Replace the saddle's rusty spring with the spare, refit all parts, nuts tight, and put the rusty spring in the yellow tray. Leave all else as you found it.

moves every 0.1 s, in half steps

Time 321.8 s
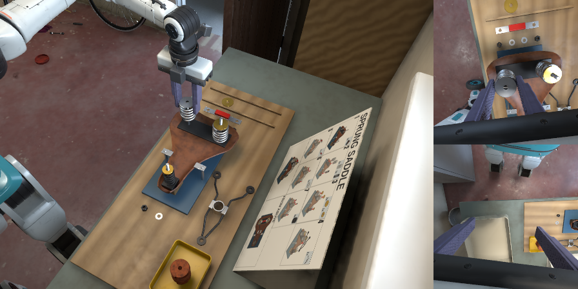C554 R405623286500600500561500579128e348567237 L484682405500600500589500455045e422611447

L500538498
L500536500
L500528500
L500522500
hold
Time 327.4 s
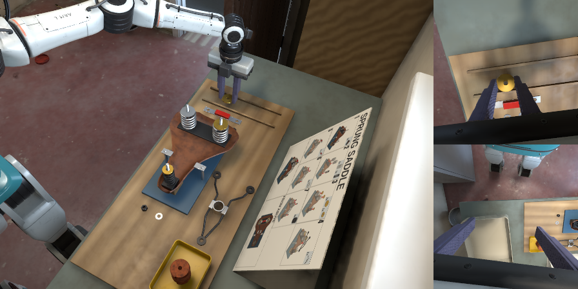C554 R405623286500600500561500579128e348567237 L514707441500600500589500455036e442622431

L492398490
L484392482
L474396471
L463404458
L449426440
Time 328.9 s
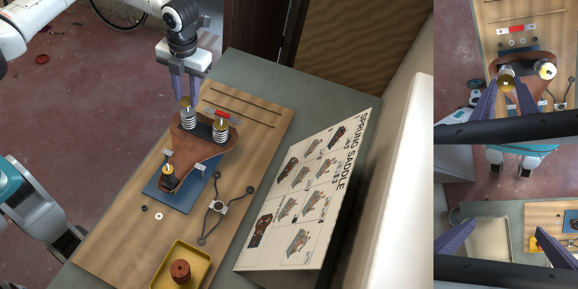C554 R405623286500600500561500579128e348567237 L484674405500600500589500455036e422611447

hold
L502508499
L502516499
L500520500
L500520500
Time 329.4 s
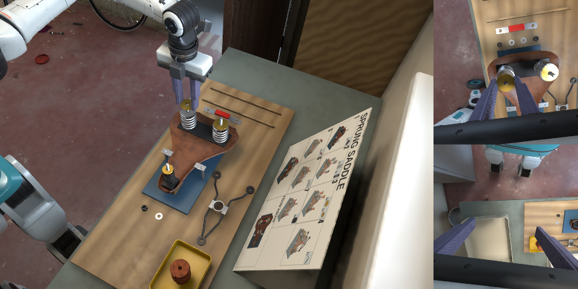C554 R405623286500600500561500579128e348567237 L484678405500600500589500455036e422611447

L500522500
L500524500
L500522500
L500518500
L500510500
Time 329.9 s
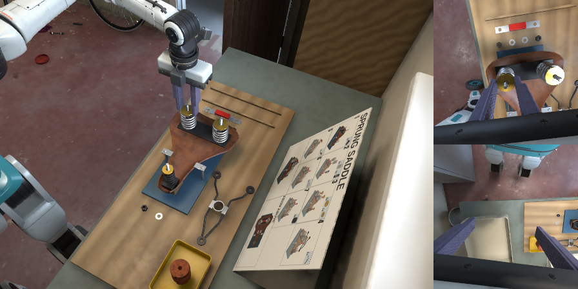C554 R405623286500600500561500579128e348567237 L484684405500600500589500455036e422611447

L500504500
hold
hold
L500500500500500500512
hold
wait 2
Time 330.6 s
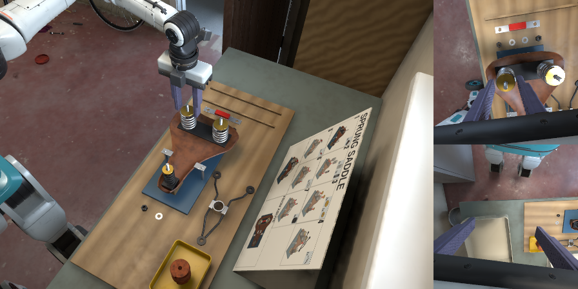C554 R405623286500600500561500579128e348567237 L484684405500600500589500455048e422611447

L500498500
L500492500
L500482500
L500466500
L502454492500500500514
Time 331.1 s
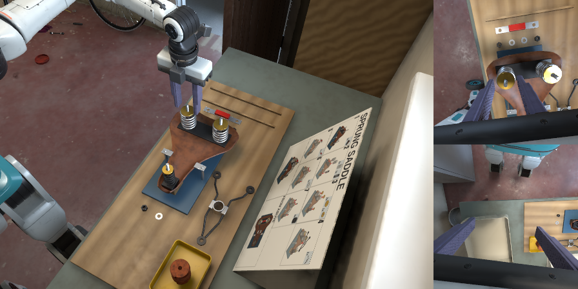C554 R405623286500600500561500579128e348567237 L484680405500600500589500455048e422611447

L514458462
L527470426
L535482404
L536492396
L535496395
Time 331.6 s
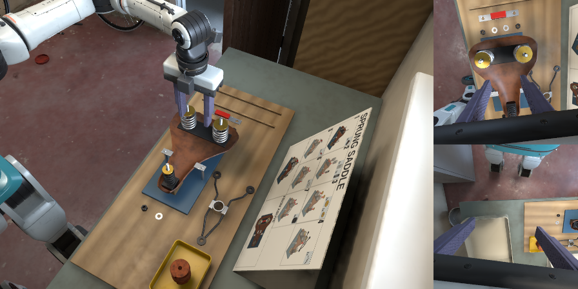C554 R405623286500600500561500579128e348567237 L491672386500600500589500455062e437616436

L536500396e570516425
L536508396e564512419
L536516396e556510417
L533534401e545518420
L531550409
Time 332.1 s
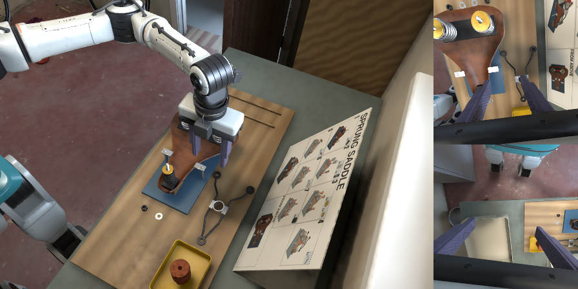C554 R405623286500600500561500579128e348567237 L501676357499600500589501455062e454620414

L527572426
L520588443
L513594464
L508588484
L503566495
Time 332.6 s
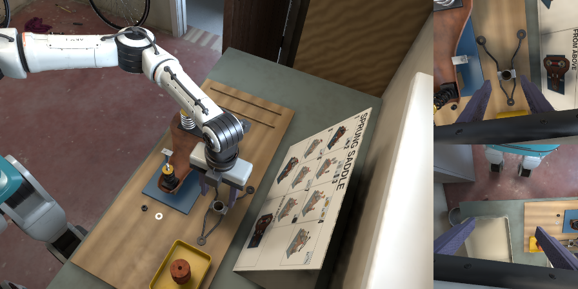C554 R405623286500600500561500579128e348567237 L506698343499600500589501455062e458629401

L500540498
L500518500
hold
hold
hold
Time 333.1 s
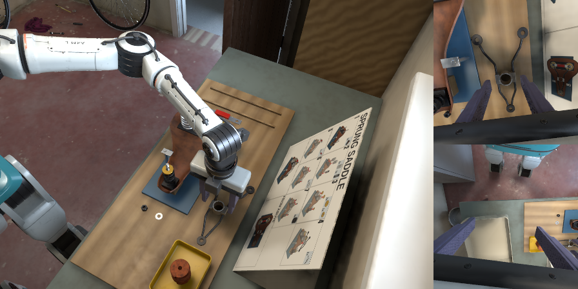C554 R405623286500600500561500579128e348567237 L506703343500600500589500455062e458631401

L500508500
L500518502500502500500
L501530502
L502536500
L500532500
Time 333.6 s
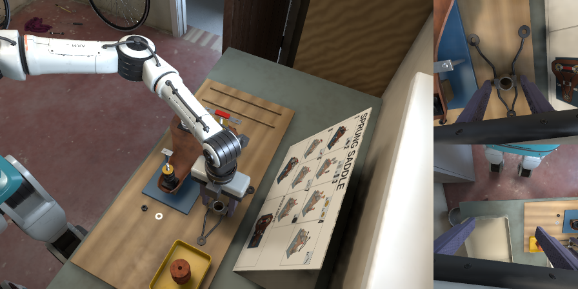C554 R405623286500600500561500579128e348567237 L506710343500600500589500454062e457633400

L500522500
L500512500
L500504500
hold
L500500500500500500473
hold
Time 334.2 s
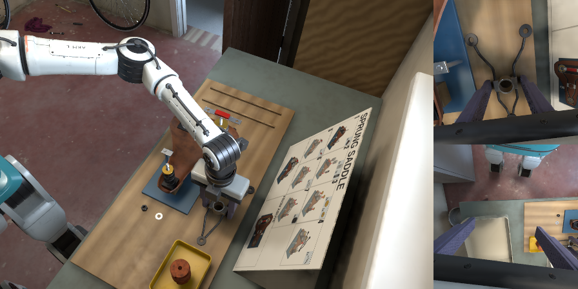C554 R405623286500600500561500579128e348567237 L506712344500600500589500454062e457634400

hold
hold
hold
hold
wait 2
L500486500e501490502
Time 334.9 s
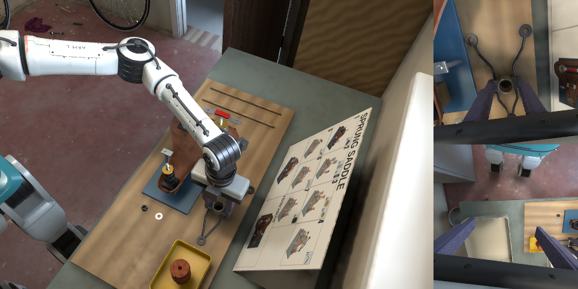C554 R405623286500600500561500579128e348567237 L506712344500600500589500454047e457634400

L500468500e503482505
L500440500e501474511
L500416502
L497398503
L496390507
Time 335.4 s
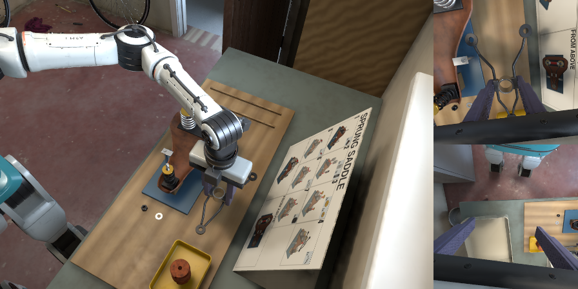C554 R405623286500600500561500579128e348567237 L506692344500600500589500454047e458627402

L492388515
L483396525
L469426550
L455458573
L447484590
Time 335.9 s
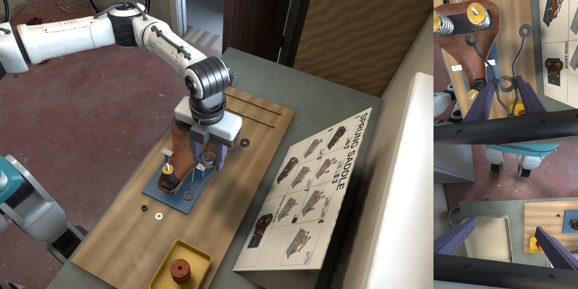C554 R405623286500600500561500579128e348567237 L500672355501600500589499454047e454620413

L443496595
L445502589
L451504579
L466508555
L480510532
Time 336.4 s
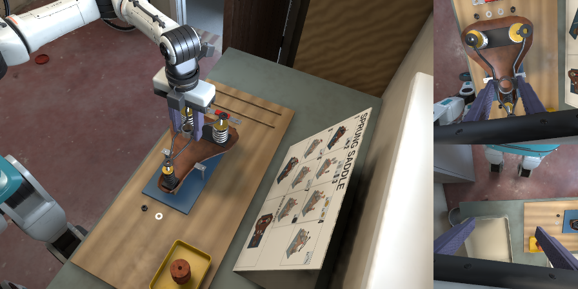C554 R405623286500600500561500579128e348567237 L486672377500600500589499454047e439616434

L492506515
hold
hold
hold
L500506500
L498514500
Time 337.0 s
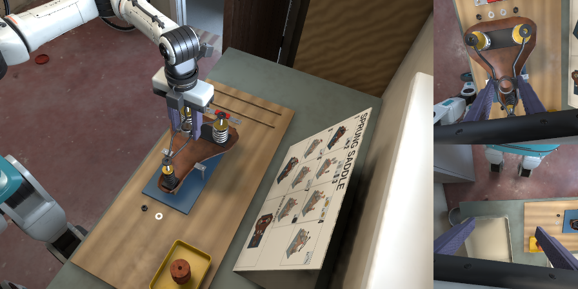C554 R405623286500600500561500579128e348567237 L485674378500600500589500454047e438616436

L498518500
L500518500
L500518500
L500520500
L500520500
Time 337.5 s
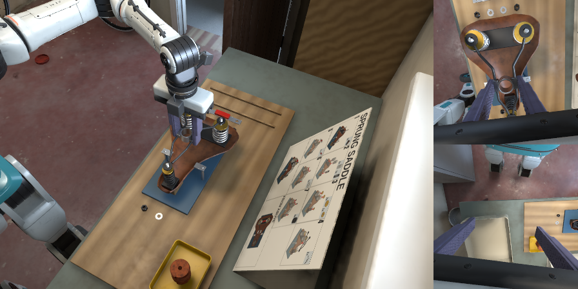C554 R405623286500600500561500579128e348567237 L485680378500600500589500454047e437616436

L500516500
L500508500
hold
hold
L500500500500500500515
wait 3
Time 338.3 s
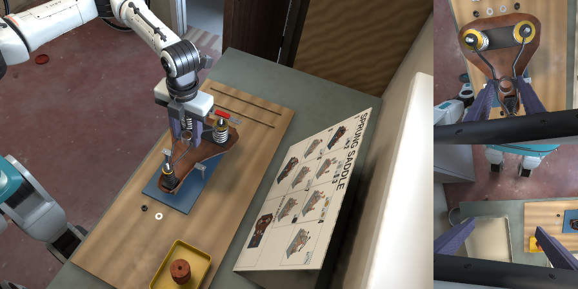C554 R405623286500600500561500579128e348567237 L485681378500600500589500455056e437616436

hold
hold
L500498500
L500494500
L500486500
L498470500
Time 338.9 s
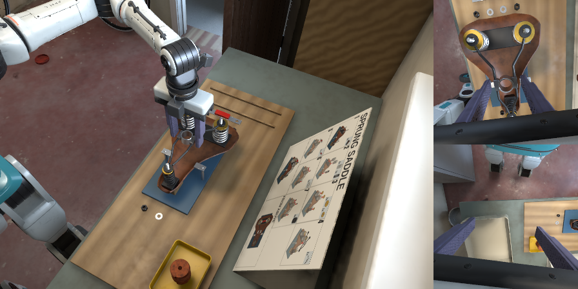C554 R405623286500600500561500579128e348567237 L485680378500600500589500455062e437616436

L503460505500500500496
L519462538
L539468576
L549480599
L554494604
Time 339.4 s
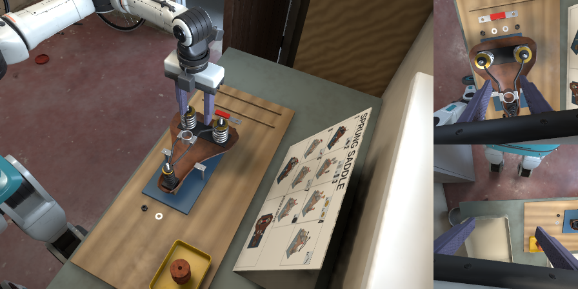C554 R405623286500600500561500579128e348567237 L492671392500600499589500454058e434614439

L556504607
L554514604
L550538597
L546564588
L536586569
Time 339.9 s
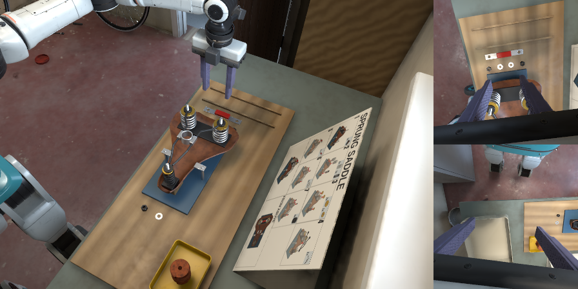C554 R405623286500600500561500579128e348567237 L505677417499600499589500455058e434614439

L525602548
L515608529
L509600515
L505574505
L502546500
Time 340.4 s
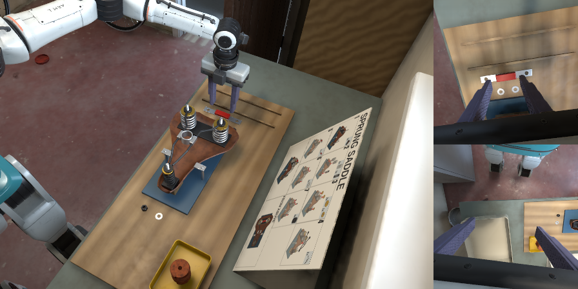C554 R405623286500600500561500579128e348567237 L510704427500600500589500455058e438619436

L500522500
hold
hold
hold
L500512500500498500500
